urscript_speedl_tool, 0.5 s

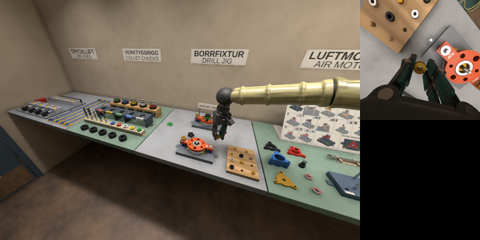R 218 436 563, 0 100 0, -100 0 -6, 27. Base. Head -2 31. Camera 536, 0 51 86, 100 0 0

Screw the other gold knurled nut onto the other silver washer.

speedl(in_tool([0.077, 0.083, -0.024, 0.00, 0.00, -1.51]), a=5)
rq_move(207)
set_base([0.000, 0.000, 0.000])
set_head([0.00, 0.00])
